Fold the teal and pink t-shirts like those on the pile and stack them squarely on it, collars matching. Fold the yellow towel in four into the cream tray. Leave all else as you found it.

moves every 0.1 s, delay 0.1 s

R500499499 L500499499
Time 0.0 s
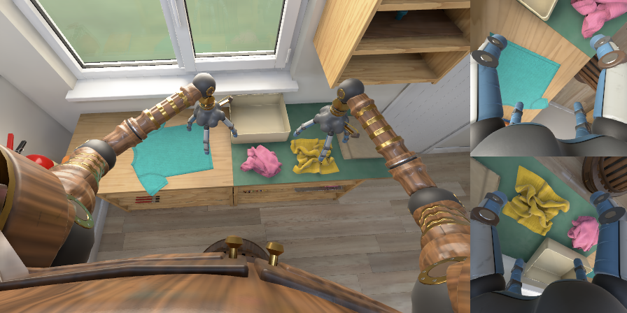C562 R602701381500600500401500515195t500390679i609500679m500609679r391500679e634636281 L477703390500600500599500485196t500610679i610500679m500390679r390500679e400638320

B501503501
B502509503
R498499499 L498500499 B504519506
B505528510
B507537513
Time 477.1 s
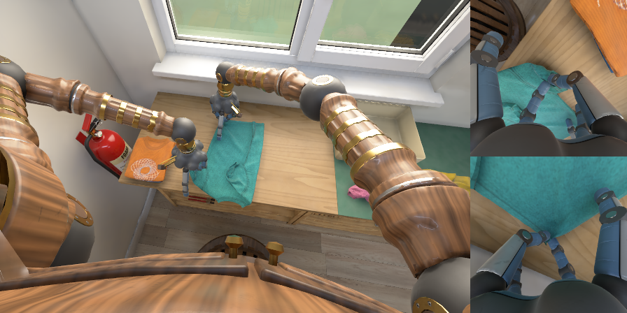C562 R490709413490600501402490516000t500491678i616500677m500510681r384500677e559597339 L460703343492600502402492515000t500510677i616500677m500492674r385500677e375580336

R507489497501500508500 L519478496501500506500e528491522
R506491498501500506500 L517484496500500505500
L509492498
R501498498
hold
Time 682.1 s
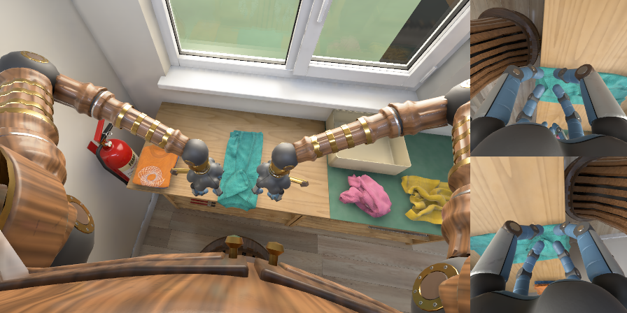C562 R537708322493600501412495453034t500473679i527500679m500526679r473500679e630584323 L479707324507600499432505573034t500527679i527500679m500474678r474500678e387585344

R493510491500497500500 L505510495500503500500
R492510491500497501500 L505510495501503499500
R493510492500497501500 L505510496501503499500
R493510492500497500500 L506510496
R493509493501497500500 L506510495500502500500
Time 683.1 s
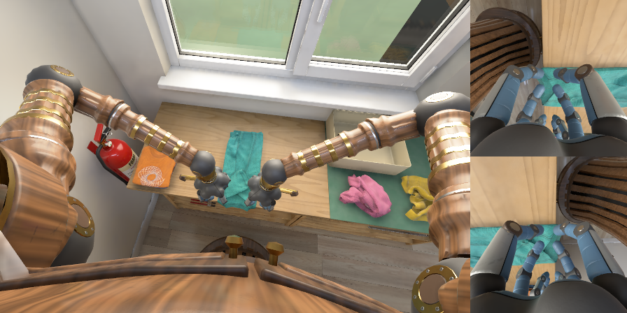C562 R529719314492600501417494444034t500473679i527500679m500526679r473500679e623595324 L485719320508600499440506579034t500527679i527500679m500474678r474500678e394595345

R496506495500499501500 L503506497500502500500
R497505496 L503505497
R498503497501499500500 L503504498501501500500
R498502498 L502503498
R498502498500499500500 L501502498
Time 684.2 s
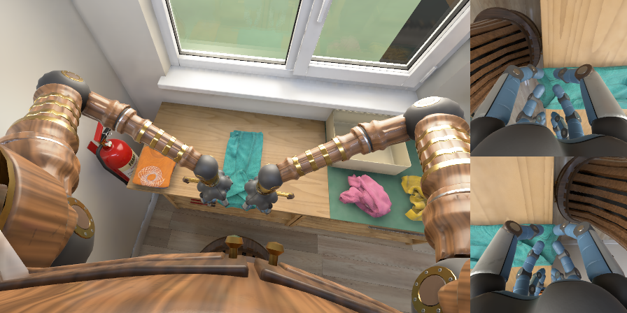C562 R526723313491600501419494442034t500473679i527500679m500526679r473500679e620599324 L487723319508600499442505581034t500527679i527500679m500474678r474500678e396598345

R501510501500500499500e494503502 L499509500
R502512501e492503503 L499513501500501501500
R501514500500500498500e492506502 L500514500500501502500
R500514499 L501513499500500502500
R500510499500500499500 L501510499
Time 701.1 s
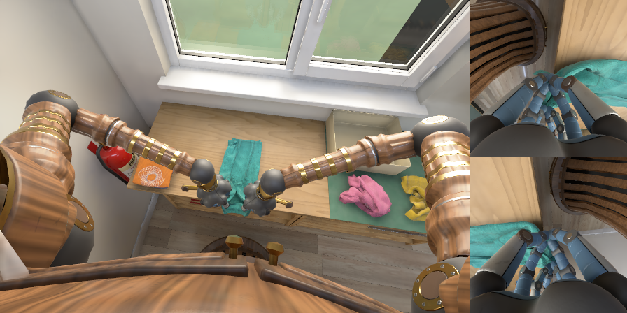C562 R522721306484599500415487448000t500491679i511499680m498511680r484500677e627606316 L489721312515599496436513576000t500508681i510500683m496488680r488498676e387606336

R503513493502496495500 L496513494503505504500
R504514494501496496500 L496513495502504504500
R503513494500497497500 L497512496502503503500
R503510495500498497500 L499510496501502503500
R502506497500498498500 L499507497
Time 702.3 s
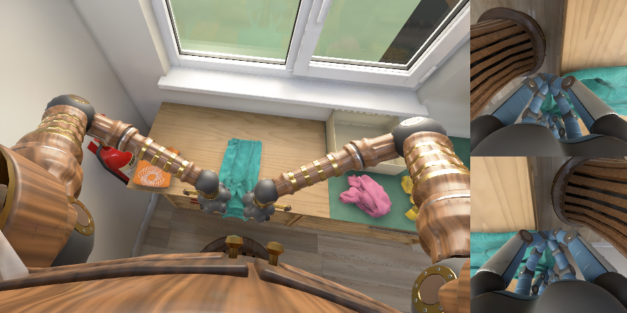C562 R525730303493600501419495441000t500491679i511499680m498511680r484500677e619611319 L486730309507600499441505581000t500508681i510500683m496488680r488498676e394611338

R500502499t500489500i507501498m502506497r497500499 L500502499t500510497i508500497m504493497r493502500
R501502499t500486501i514502499m502515499r490500501 Lt500515500i516499497m504485500r487501503
Rt500483502i516502501m502516501r489500503 Lt500517501i518498498m504483501r485500505
Rt500491501i511501502 L500500499t500510500i512499499m501489501r490500503
Rt500497500i504500501m500504501r497500501 Lt500503499i504500500m500497500r497500501
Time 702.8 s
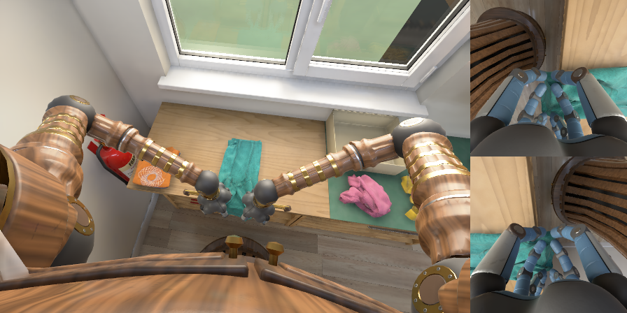C562 R525731303493600501419495441026t500477679i522500678m500522678r477500678e619611319 L486731309507600499441505581027t500523680i522500679m500477678r477500678e394612338

Rt500501500
Ri499500500m500499500r501500500 Lt500499500r502500500
R500499499 L501498499t500495498i494500497m500506497r507500497
R500493499 L501493499t500491496i488500494m500512494r513500494
R500486499 L500486499t500492496i489500494r512500494
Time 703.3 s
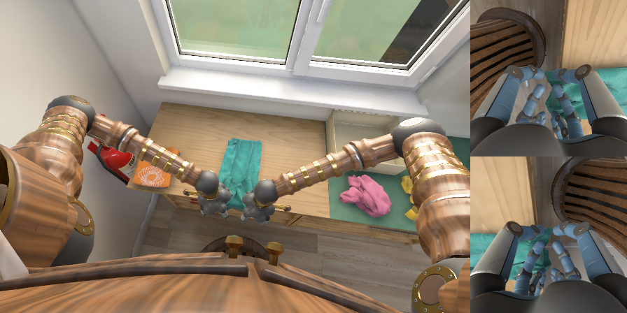C562 R525731303493600501419495441032t500474679i526500679m500526679r474500679e619611319 L486731309507600499441505581031t500525678i525500678m500475678r476500678e394612338

R500480499 L500480499t500504502i505500503m500495503r494500503
R500477499 L500478499
R504478502 L502477503500501500500
R509481506e510479504 L505478509
R515484514500500501500e515476501 L508481519
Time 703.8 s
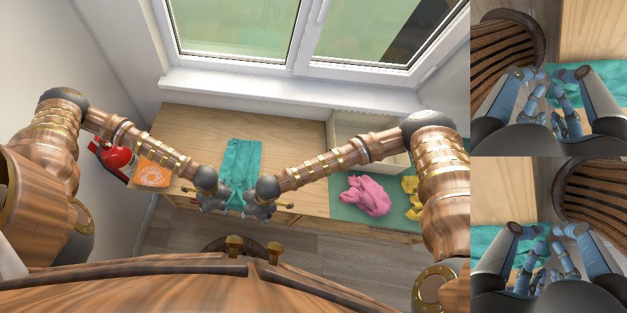C562 R525721303493600501419495441032t500474679i526500679m500526679r474500679e622605321 L487721310507600499442505581030t500525678i525500678m500475678r476500679e393605340

R521486520e520473498 L511484526r499500500
R522491521500500501500e519475497 L512489528
R521496521e515478498 L512495527
R519499520e512482498 L513499525
R517499520e509483499 L513500525
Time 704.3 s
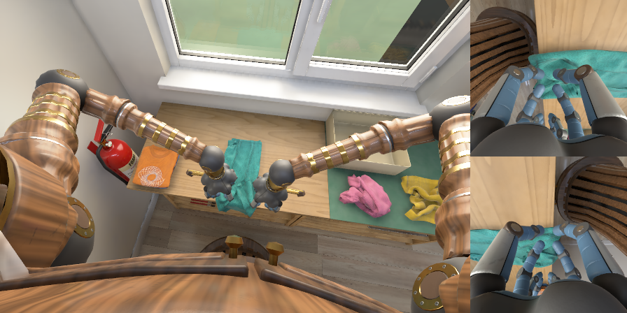C562 R536715315491600501419494441032t500474679i526500679m500526679r474500679e632591319 L493714325507600499442505581032t500526679i525500679m500475678r474500679e398596347

R515499520e507484500 L513503523
R512499518e505488500 L512505520
R510499514e504490500 L510506516
R507500510e503493500 L508505512
R504500505e502496500 L504502506
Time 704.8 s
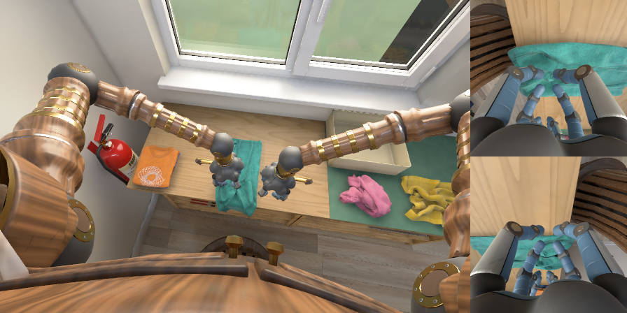C562 R543715324491600501419494441032t500474679i526500679m500526679r474500679e634585319 L499716336507600499442505581032t500526679i525500679m500475678r474500679e403596349

Re500498501
hold
L499500498
hold
hold
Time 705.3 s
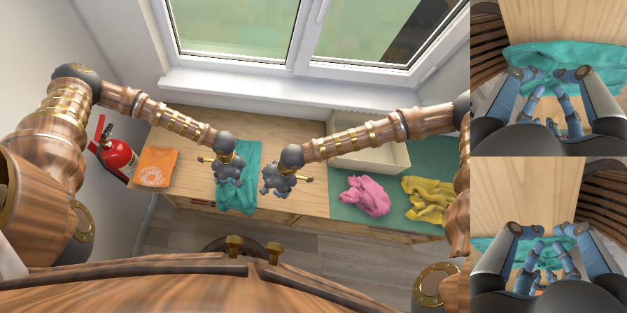C562 R544715326492600501419494441032t500474679i526500679m500526679r474500679e634584319 L500717338507600499442505581032t500526679i525500679m500475678r474500679e404597350

hold
R500500500 L500500499
hold
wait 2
L500502497
L501505495
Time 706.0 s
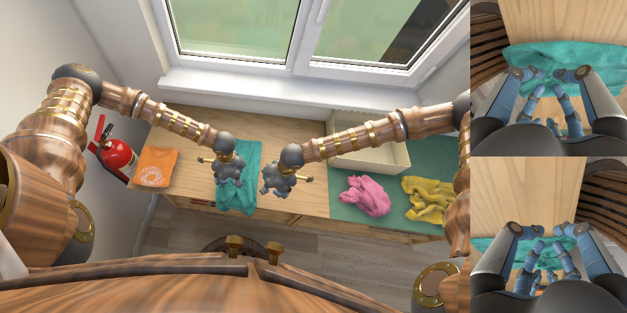C562 R544715326492600501419494441032t500474679i526500679m500526679r474500679e634585319 L500717338507600499442505581032t500526679i525500679m500475678r474500679e404597350

L502509494500500501500
L503511494
L503513494501500501500
L502513496
L501513498500500501500
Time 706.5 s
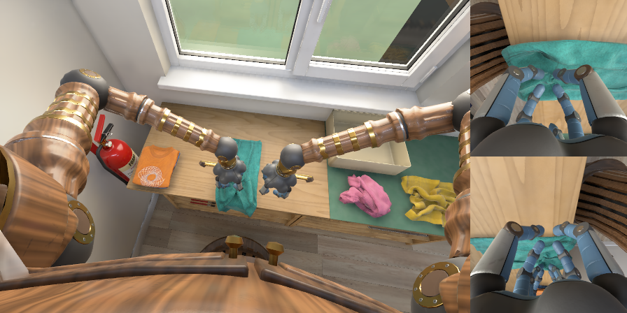C562 R544715326492600501419494441032t500474679i526500679m500526679r474500679e634585319 L501722335506600499442504581032t500526679i525500679m500475678r474500679e407601349

L500513499500500502500
L500511499
L500507499
L500503499
hold
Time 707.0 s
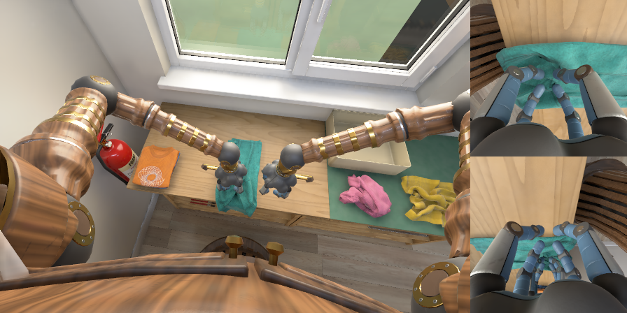C562 R544715326492600501419494441032t500474679i526500679m500526679r474500679e634585319 L501729335504600499442503581032t500525679i525500679m500475678r474500679e410605349

hold
Lt500498500i498500500m500502500r503500500
L500500499t500495500i495500500m500504500r505500500
Lm500504500r505500500
Lt500495500i495500500m500505500r505500500
Lt500495500i495500500m500505500r505500500
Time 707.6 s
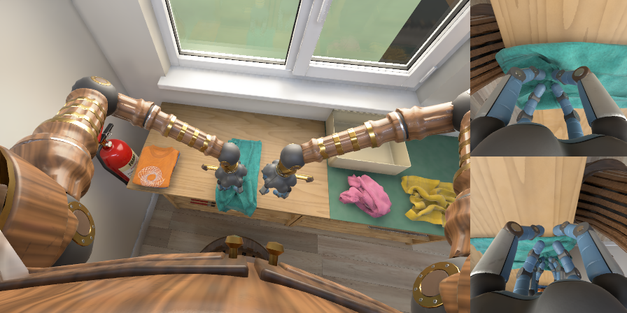C562 R544715326492600501419494441032t500474679i526500679m500526679r474500679e634585319 L501729335504600499442503581024t500521679i521500679m500478679r479500679e410606349

Lt500495500i495500500m500505500r506500500
Lt500495500i495500500m500505500r506500500
Lt500495500i494500500m500505500r506500500
Lt500495500i494500500m500505500r506500499
Lt500495500i494500499m500506500r507500499
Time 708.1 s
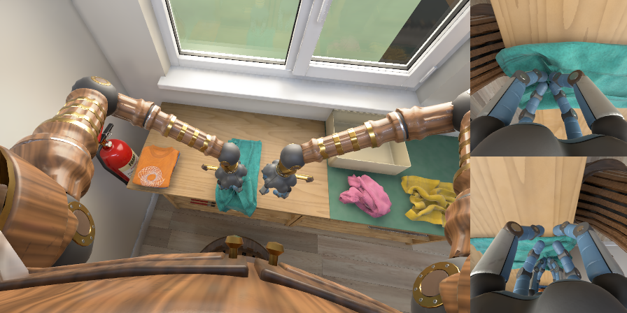C562 R544715326492600501419494441032t500474679i526500679m500526679r474500679e634585319 L501729335504600499442503581009t500513679i515500680m500485679r486500680e410606349

Lt500494500i493500499m500506500r508501499
Lt500493499i492501499m500507499r509501500
Lt500497498i490501500m500509500r504501497
Li490501499m500509500
Lt500490495i486500492m500513495r514501493
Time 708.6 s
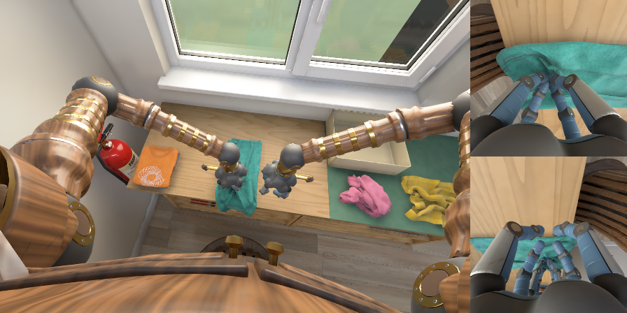C562 R544715326492600501419494441032t500474679i526500679m500526679r474500679e634585319 L501729335504600499442503581003t500511681i512500683m500489682r488499683e410606349

Lt500481490i472499481m500525482r530501485
Lt500473483i460499468m501536469r542500473
Lt500471480i456500464m500539465r546501466
Lm499539467
Li457500465
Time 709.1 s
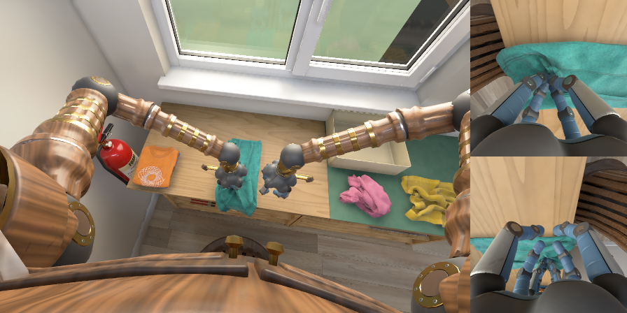C562 R544715326492600501419494441032t500474679i526500679m500526679r474500679e634585319 L501729335504600499442503581000t500506679i511499682m501491680r490499682e410606349

Li457501466
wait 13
L498496499
L497491498500500499500
L496486497500500498500
L494483497500500498500
L492482497500500498500
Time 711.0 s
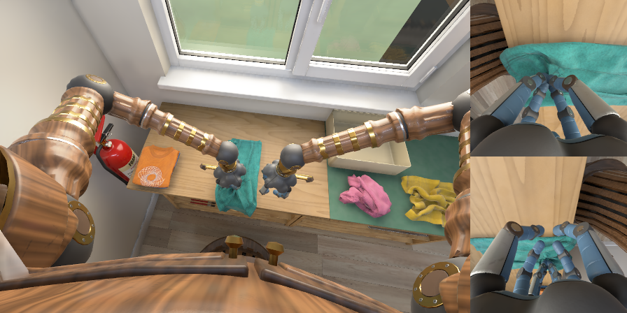C562 R544715326492600501419494441032t500474679i526500679m500526679r474500679e634585319 L500725334506600499442504581000t500506679i510499682m500491681r490499682e406602348

L491482496
L490483495499500498500
L489484495t500481488i468501477m500529479r532501477
L487485494500500499500
L487486494500500499500e486485498
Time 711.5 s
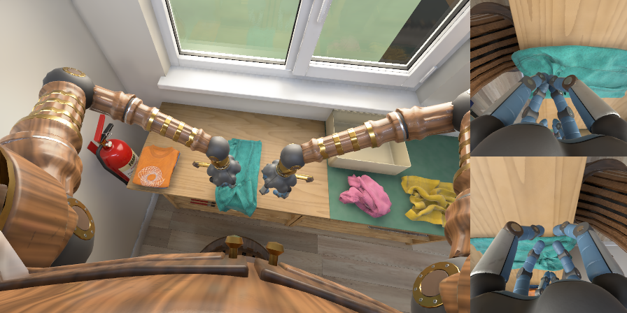C562 R544715326492600501419494441032t500474679i526500679m500526679r474500679e634585319 L495716333509600499442506581000t500506679i511499682m501491681r490499682e399597347

L489489495t500485490i472501481m499525483r528502481
L492493497500500499500t500489493i479502486m499519488r521501486
L496496497t500494496i485502491m498512492r514501491
Lt500498499i492503495m498506496r508501495
Lt500497498i491502495
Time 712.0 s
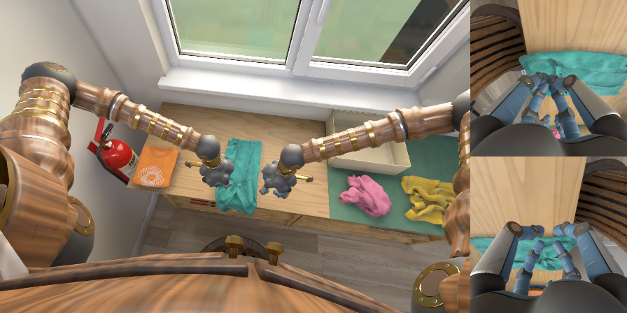C562 R544715326492600501419494441032t500474679i526500679m500526679r474500679e634585319 L490711331511599499442507581000t500507679i512499682m500490680r488498682e392592345

Lt500497498m498507496
hold
Lr509502495
L502500500t500499498i493502495m499504496r507502495
L505502501500500501500t500508500i503501497m499495498r497502497
L508503501t500517500i517501500m499484499r486501498
L510504502500500501500t500520501i519501500m499481500r483501499
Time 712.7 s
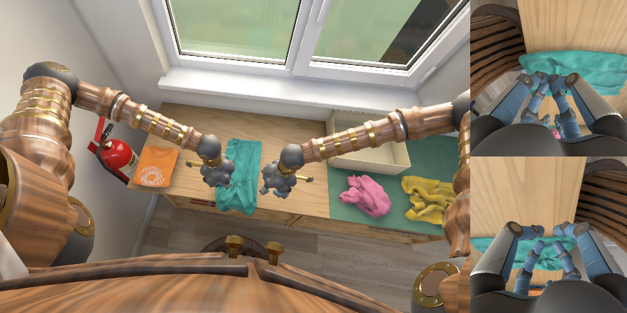C562 R544715326492600501419494441032t500474679i526500679m500526679r474500679e635585319 L492712331510600499442507581006t500512678i514500680m500487678r486500680e395593347

L511506502500500502500t500513500i513500500m500486501r486500500
L511508503501500503500i505500499r493500500
L510509503r498500500
L509509503501500502500i500500499
L508510502t500499500m500501500r501500500
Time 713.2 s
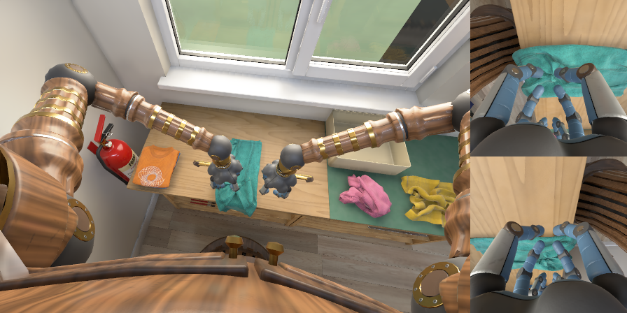C562 R544715326492600501419494441032t500474679i526500679m500526679r474500679e634585319 L497716333507600499442505581039t500529678i529500679m499471679r471500679e402596349

L507511503500500501500i499500500
L506512502500500501500
L505513502
L503514502501500501500m501501500r501500500
L501514501
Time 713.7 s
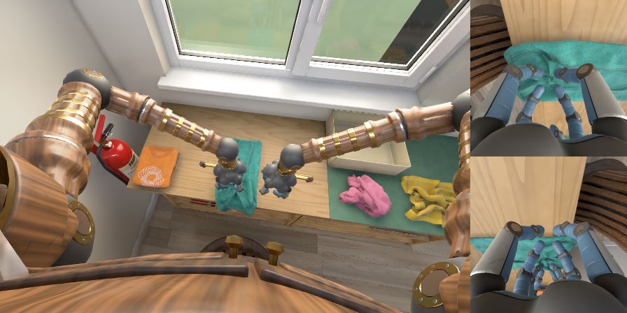C562 R544715326492600501419494441032t500474679i526500679m500526679r474500679e634585319 L501723335504600499442503581037t500528678i528500679m499472679r471500679e409602350

L500514499
L500513498500500501500
L500510499
L500507499
L500505499501500500500
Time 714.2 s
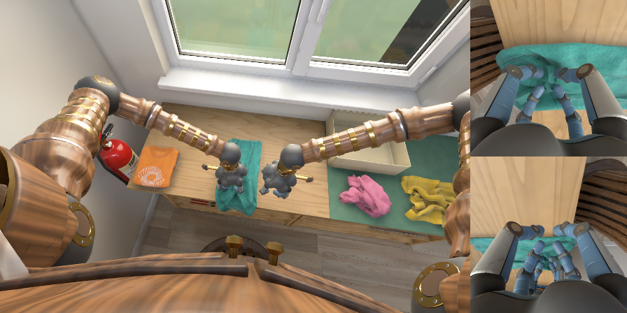C562 R544715326492600501419494441032t500474679i526500679m500526679r474500679e634585319 L501730335502600499442502581036t500528678i528500679m500472679r472500679e412606349

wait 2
Li500499500
hold
Lt500498501i496499500m500503500r503500500
Lt500496501i495500500m500505500r505500500
Lt500496500i495500500m500505500r505500500
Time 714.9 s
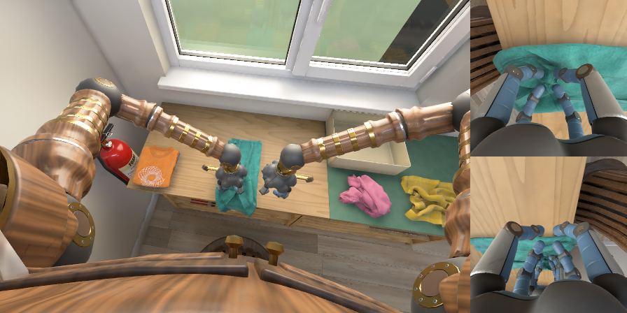C562 R544715326492600501419494441032t500474679i526500679m500526679r474500679e634585319 L501731335502600500442501581034t500527679i526500679m500474679r474500679e412607349

Lt500494500i494500500m500505500r505500500
Lt500495500i494500500m500505500r505500500
Lt500495500i494500500m500506500r506500500
Lt500494500i494500500m500506500r506500500
Lt500494499i493500499m500506499r506500499
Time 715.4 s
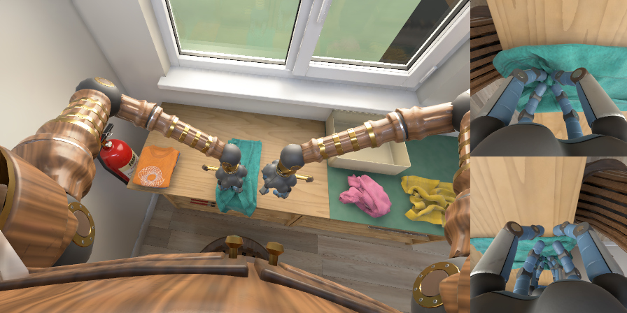C562 R544715326492600501419494441032t500474679i526500679m500526679r474500679e634585319 L501731335502600500442501581019t500519679i519500680m500481680r481500680e412607349

Lt500494499i493500499m500507499r507500499
Lt500494499i493500499m500507499r507500499
Lt500494500i492500499m500507499r507500499
Lt500498499i496500498m500504498r504500498
Lt500486492i480500488m500520488r520500488
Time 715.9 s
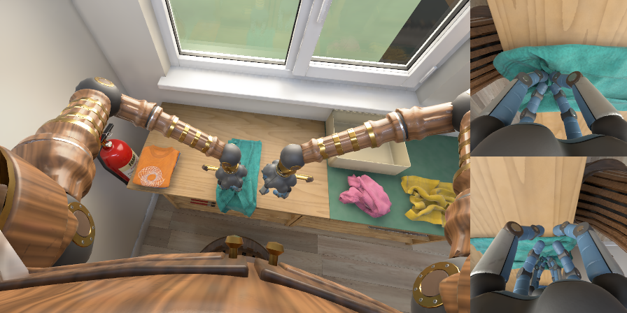C562 R544715326492600501419494441032t500474679i526500679m500526679r474500679e634585319 L501731336502600500442501581011t500515681i515500681m500484681r484500681e412606349

Lt500476485i466500477m500534477r534500477
Lt500471480i458500468m500541469r542500469
Lt500472481i459500469
Lm500540470
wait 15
L499497498
L498492497500500499500
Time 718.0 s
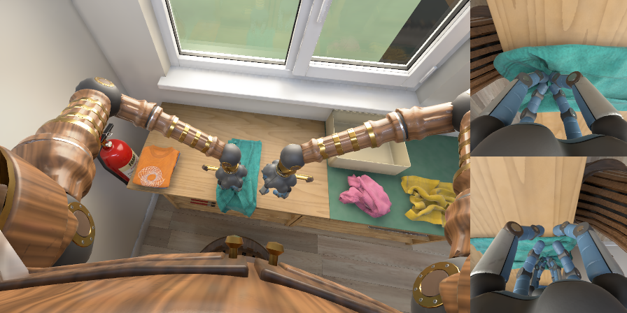C562 R544715326492600501419494441032t500474679i526500679m500526679r474500679e634585319 L501731335502600500442501581007t500513679i513500680m500487680r487499680e412606349

L496486497499500498500
L494481496499500497500
L493480495500500497500
L492482495500500497500
L490483495
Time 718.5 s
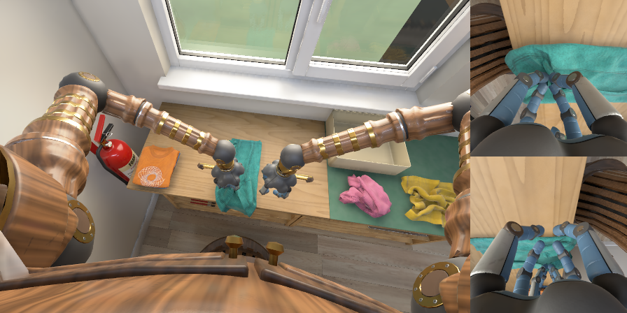C562 R544715326492600501419494441032t500474679i526500679m500526679r474500679e634585319 L499722334507600500442504581007t500513679i513500680m500487680r487499680e405602348

L488483494499500498500
L487484494
L486485495500500499500
L489488495500500499500
L492493496
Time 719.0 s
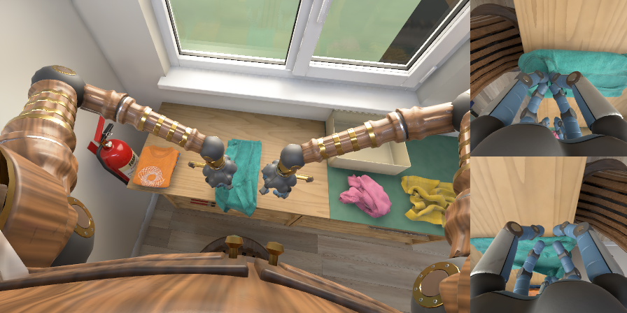C562 R544715326492600501419494441032t500474679i526500679m500526679r474500679e634585319 L492714331510600499442506581007t500513679i513500680m500487680r487499680e395595346

L496496498
hold
hold
L500500499
hold
hold
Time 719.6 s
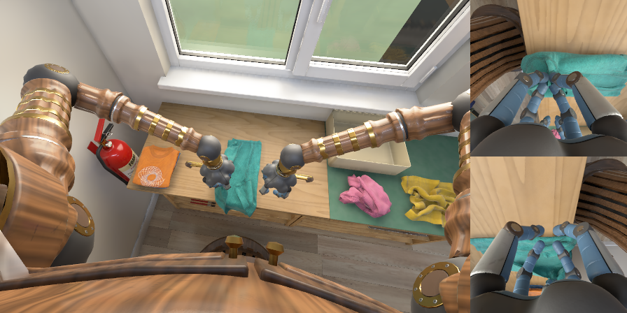C562 R544715326492600501419494441032t500474679i526500679m500526679r474500679e634585319 L490712331510599499442507581007t500513679i513500680m500487680r487499680e393593345

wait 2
R494500499t500499500i501500500m500501500r499500500 L496499499500500499500e497495500
R487500501 L492498499500500498500
R481499502 L488497500499500498500
R476499502 L485497500499500498500
R473500503 L483498501500500497500
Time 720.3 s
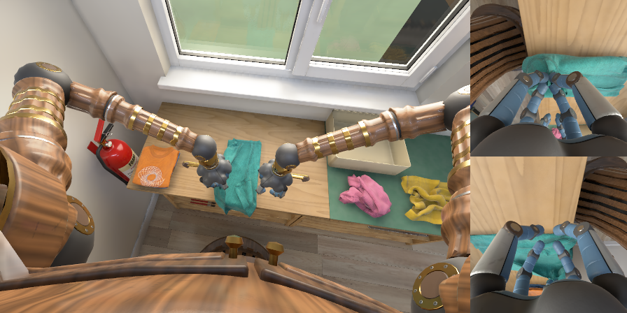C562 R538715327492600501419494441034t500473679i526500679m500527679r474500679e629587323 L487712331513599498442509581007t500513679i513500680m500487680r487499680e387590343

R471501504 L482498501500500497500
R470501504e475507514 L482499500499500497500
R471502503 L483500501499500496500
R472503504 L483501502499500496500
R473505504 L483502502500500496500
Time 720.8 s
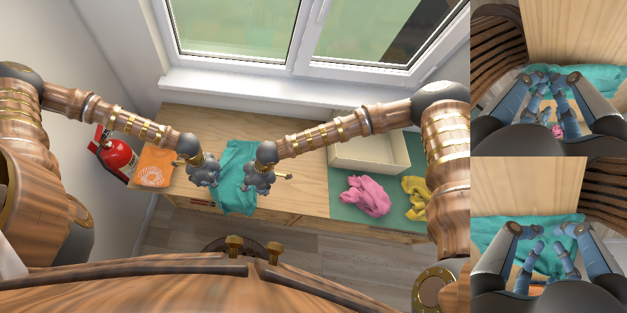C562 R522716330492600501419494441034t500473679i527500679m500527679r474500679e615593329 L477711332519598497443514581007t500513679i513500680m500487680r487499680e376585336

R475507504500500500500 L485503502500500496500
R477507504 L487503501499500497500
R482507502501500499500 L490503500499500498500
R488505501 L493503500500500498500
R494502501 L497501500
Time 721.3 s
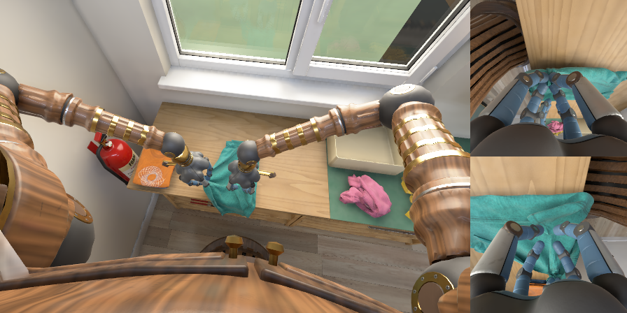C562 R510720332493600501419495441034t500473679i527500679m500527679r474500679e604598333 L470713333525597496444518581007t500513679i513500680m500487680r487499680e370582330

R499500499
hold
hold
hold
hold
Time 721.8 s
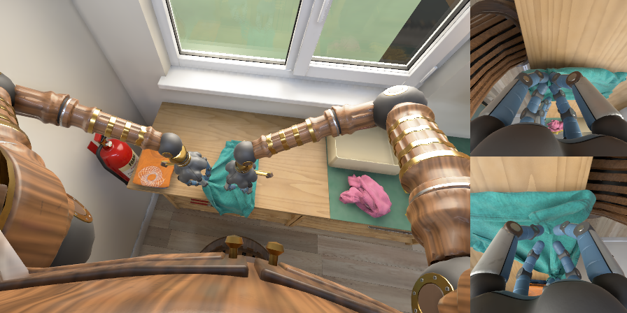C562 R508720332493600502419495441034t500473679i527500679m500527679r474500679e604598333 L470713334526597496444518581007t500513679i513500680m500487680r487499680e369582330

hold
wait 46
R499501498 L503500498
R497504497 L505500498500500499500
R496508495500500499500 L507501498500500497500
R496510495 L508502497499500497500
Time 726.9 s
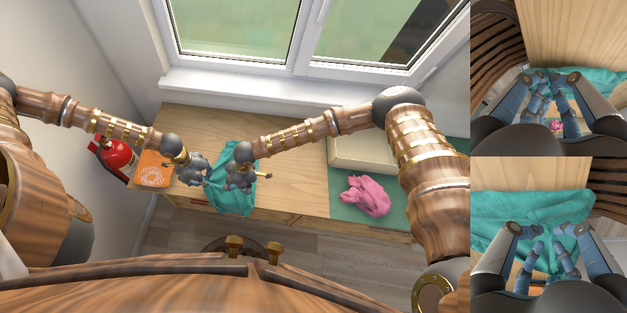C562 R507722332493600501419495441034t500473679i527500679m500527679r474500679e602600333 L471714333527596496444519581007t500513679i512500680m500487680r487499680e369583330

R497511497500500499500e490506501 L507502497499500497500
R499511498500500499500e491505501 L506502498500500497500
R500512498500500499500e493506500 L504503499500500497500
R501512498 L503502499500500497500
R501509499500500499500 L502501498
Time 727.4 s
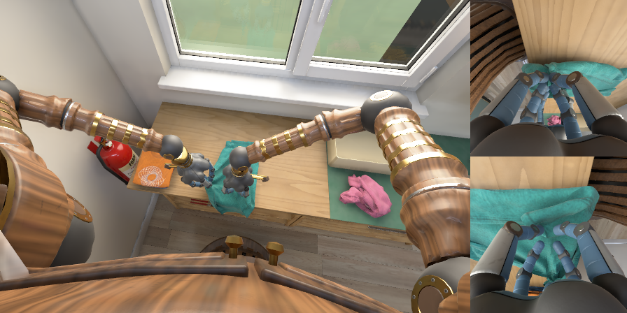C562 R506728331496600501419497442034t500473679i527500679m500527679r474500679e598603333 L474715333532595495445523581007t500513679i512500680m500487680r487499680e369585329

R501506500 L501501498500500499500
R501503499
hold
hold
hold
hold
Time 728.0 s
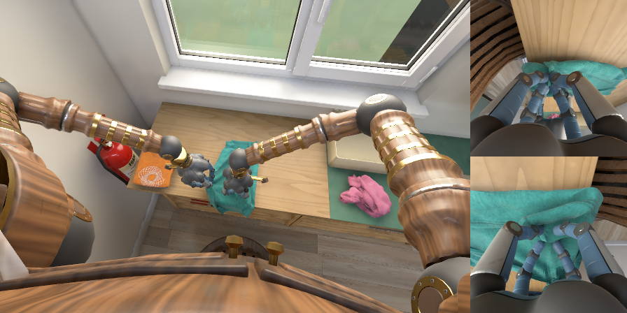C562 R506731331496600501419498442034t500474679i526500679m500527679r474500679e597605332 L474716333534594495446524581007t500513679i512500680m500487680r487499680e369586329

hold
R501499499
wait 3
Rt500502500i498500500m500499500r502500500
Rt500505500i495500500m500495500r505500500
Rt500505500r506500500
Rt500505500i495500500m500495500r506500500
Rt500505500i495500500m500495500r506500500
Rt500505500i495500500m500495500r506500500
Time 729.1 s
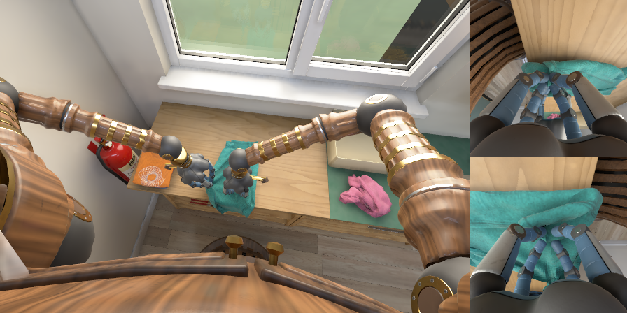C562 R506731331497600501419498442021t500481679i521500679m500521679r481500680e597605332 L474716333534594495446524581007t500513679i512500680m500487680r487499680e369586329

Rt500506500i494500500m500495500r506500500
Rt500506500i494500500m500494500r507500500
Rt500506499i494500499m500494499r507500499
Rt500506499i493500499m500494499r508500498
Rt500507499i494500499m500494499r510500499
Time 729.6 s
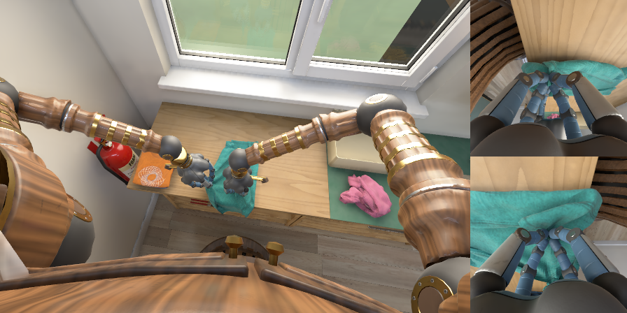C562 R506731331496600501419498442008t500487680i514500680m500515680r486501681e597605332 L474716333534594495446524581007t500513679i512500680m500487680r487499680e369586329

Rt500507499i493500499m500493499r504499498
Rt500503498i491500500m500492499
Rt500504497i491500500m500495498r506499496
Rt500513493i484500490m501483490r522498491
Rt500523487i471500477m501471479r536498480
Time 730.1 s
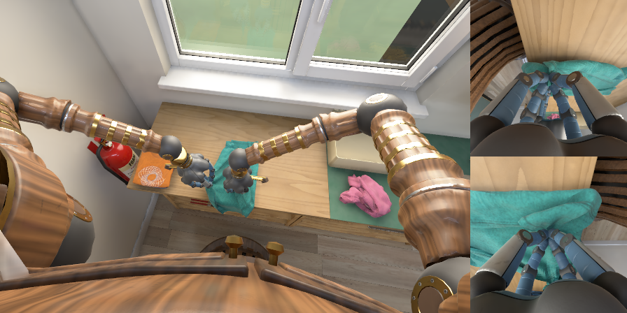C562 R506731331497600501419498442003t500489680i510500683m499511680r488502682e597605333 L474716333534594495446524581007t500513679i512500680m500487680r487499680e369586329

Rt500531479i460500464m501462469r547498467
Ri462500468m500463471
Rm500464471
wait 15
R501497498500499501500
R501492498
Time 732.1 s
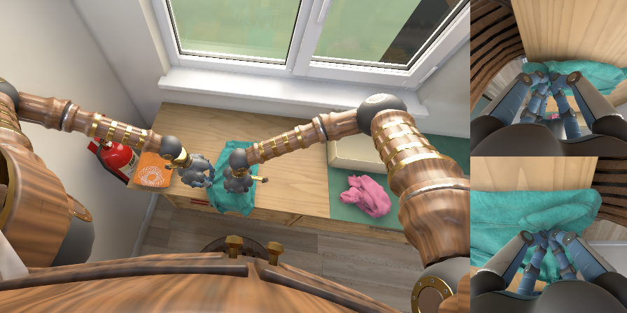C562 R506731331496600501419497441000t500490680i509500680m500510679r490502682e597605332 L474716333534594495446524581007t500513679i512500680m500487680r487499680e369586329

R500488498501498502500
R498486497501496504500
R497488496501494504500
R496491495501492504500
R492493493502490505500
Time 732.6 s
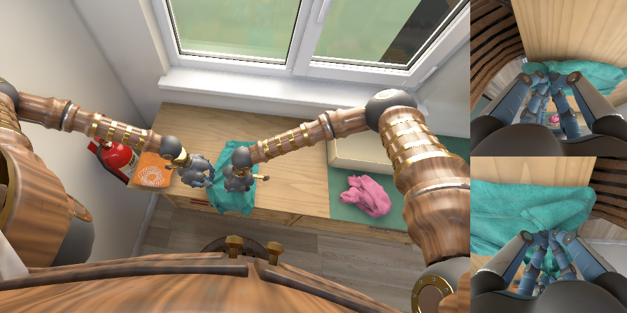C562 R505725330491600502424494435000t500490680i509500680m501510679r490502682e600601333 L474716333534594495446524581007t500513679i512500680m500487680r487499680e369586329

R490495493503488505500
R490497494502489505500
R493498495501493504500
R497499496501497502500
hold
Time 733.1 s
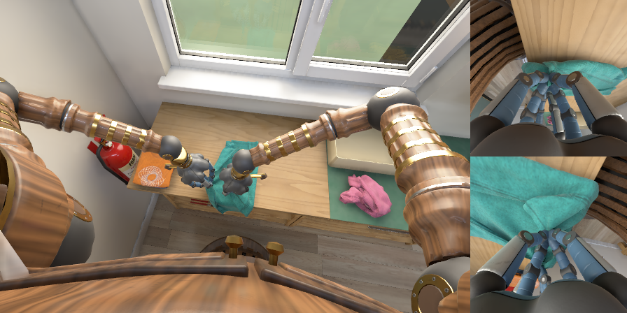C562 R500723327483598503437491423000t500490680i509500680m501510679r490503682e601600333 L474716333534594495446524581007t500513679i512500680m500487680r487499680e369586329

hold
hold
hold
hold
hold
hold
hold
R500499499
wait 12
R499503498501497501500
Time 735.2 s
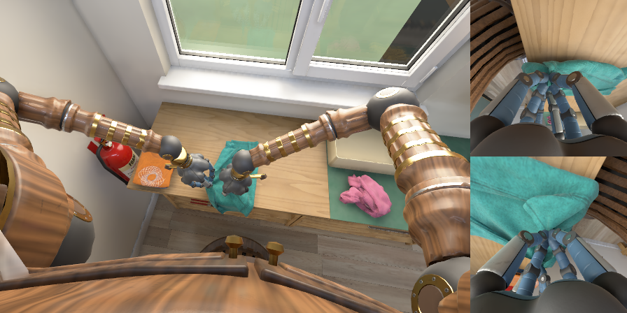C562 R500723327483598503437491423000t500490680i509500680m501510679r490503682e601600333 L474716333534594495446524581007t500513679i512500680m500487680r487499680e369586329

R497506497501494501500
R496508496501494502500e493500502
R496507496502494502500
R496507496502494502500
R497507496502495502500
